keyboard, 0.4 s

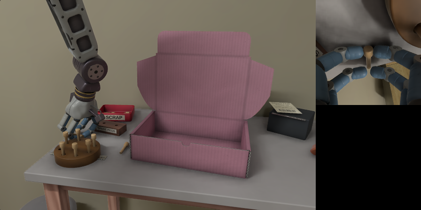R -259 345 721, -29 94 19, -56 -1 -83, 12, tips 19 -14 130, 18 14 130, -18 10 130, -18 -10 131. Camera 1130, 0 31 95, 100 -1 0

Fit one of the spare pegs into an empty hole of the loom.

> x12 thumb 0 10 -5 index 0 -14 -7 middle 0 -12 -7 ring 0 12 -7
